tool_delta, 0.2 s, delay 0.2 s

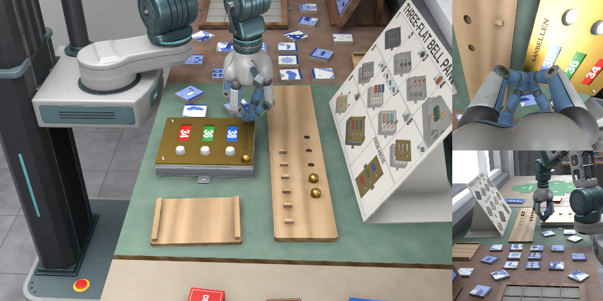R 30 668 1041, 1 100 0, -83 1 56, 1, tips 0 -9 153, 10 0 154, 0 10 154, -10 0 154. Base. Camera 725, -2 59 80, 100 3 0

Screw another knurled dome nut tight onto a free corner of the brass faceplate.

R499499500500500499499t500529475i456500454m500456454r544500454 B500500500
